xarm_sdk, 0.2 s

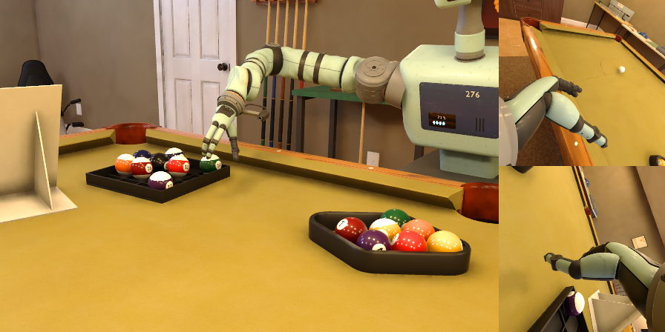R 617 -375 104, 37 -19 -91, 84 50 23, 30, tips 67 21 90, 18 73 105, 3 56 105. L 244 472 273, 80 -38 -47, -22 -91 35, 81, tips 13 10 103, 18 -89 104, 3 -89 105. Base. Camera 1389 412 379, -73 -63 -27, -66 75 0
right.set_servo_cartesian([616.5, -374.9, 104.1, 165.6, 19.6, 115.7])
right.set_gripper_position(322)
right.move_thumb(66.5, 21.2, 89.6)
right.move_index(18.3, 73.1, 105.1)
right.move_middle(3.3, 55.5, 105.1)
left.set_servo_cartesian([243.8, 471.6, 272.5, 143.1, -54.0, 17.6])
left.set_gripper_position(850)
left.move_thumb(12.7, 10.3, 103.3)
left.move_index(17.8, -89.0, 104.3)
left.move_middle(3.4, -89.5, 105.3)
base.move(0.0, 0.0, 0.0)

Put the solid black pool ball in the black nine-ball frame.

right.set_servo_cartesian([611.1, -426.6, 103.4, 166.9, 16.7, 112.1])
right.set_gripper_position(323)
right.move_thumb(66.4, 21.5, 89.6)
right.move_index(18.3, 73.2, 105.1)
right.move_middle(2.6, 56.2, 105.2)
left.set_servo_cartesian([243.7, 471.7, 272.5, 143.2, -54.0, 17.6])
